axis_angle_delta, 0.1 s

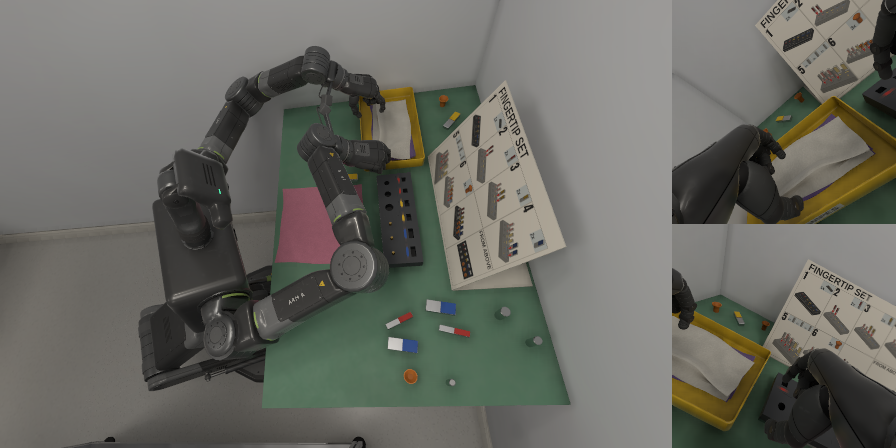R 572 73 107, 21 17 -96, 92 -36 14, 35, tips 15 13 124, 15 82 126, 7 43 74, -10 40 66, -21 39 60. L 642 250 106, 16 0 -99, -92 36 -15, 35, tips 15 -12 124, 15 -81 125, 6 -43 74, -10 -40 66, -21 -40 59. Base. Camera 361 -442 846, 5 46 -89, 92 -38 -14

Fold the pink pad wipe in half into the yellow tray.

right position: -2.5 -3.7 -0.3; rotation: -0.26 0.95 0.18 2.8; gripper: 3.5; thumb: 0.0 0.0 0.0; index: 0.0 0.0 0.0; middle: 0.0 0.0 0.0; little: 0.0 0.0 0.0
left position: -2.5 -3.6 -0.2; rotation: 0.12 0.99 0.00 2.2; gripper: 3.5; thumb: 0.0 0.0 0.0; index: 0.0 0.0 0.0; middle: 0.0 0.0 0.0; ring: 0.0 0.0 0.0; little: 0.0 0.0 0.0
base: 0.0 0.0 0.0
